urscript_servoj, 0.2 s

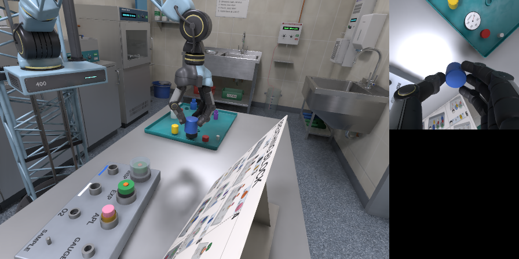R joints 1 40 22 92 -17 51 -29, 760 180 158, 0 0 -100, 56 83 0, 41, tips 0 -29 176, 30 22 177, 0 35 179, -30 23 177. Torso joints 552. Base. Camera 1180 -348 439, -55 72 -43, 78 63 6
servoj([0.0117, 0.6950, 0.3785, 1.6060, -0.3027, 0.8962, -0.5054])
rq_move(187)
set_thumb([0.000, -0.029, 0.176])
set_index([0.030, 0.022, 0.177])
set_middle([0.000, 0.035, 0.179])
set_ring([-0.030, 0.023, 0.177])
set_torso([0.552])
set_base([0.000, 0.000, 0.0000])

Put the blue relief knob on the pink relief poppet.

servoj([0.1452, 0.7105, 0.4452, 1.6017, -0.3574, 0.9106, -0.8432])
rq_move(211)
set_thumb([0.000, -0.023, 0.174])
set_index([0.030, 0.023, 0.177])
set_middle([0.000, 0.023, 0.176])
set_base([0.000, 0.000, 0.0001])
